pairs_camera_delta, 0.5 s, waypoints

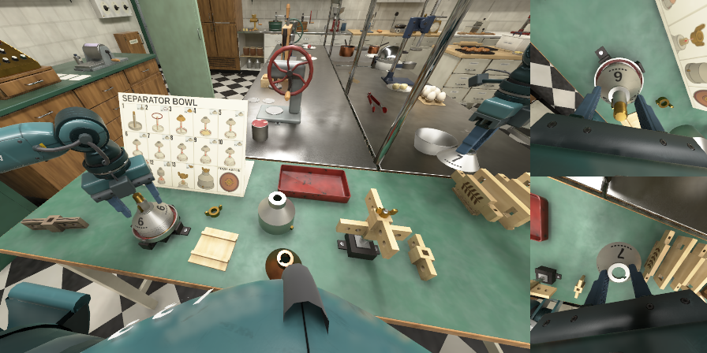R 518 -75 464, 0 72 69, 92 -27 28, 37. L -303 70 453, 2 72 70, 82 -41 41, 60. Base. Camera 1355, 0 -72 -69

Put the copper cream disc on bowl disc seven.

R: position x=-102 y=+0 z=+0 rotation rx=+0.0 ry=+15.6 rz=+15.0 grip=-10 | L: position x=+31 y=-28 z=-41 grip=+19 | base forward=+0 left=+0 turn_left=+0.0
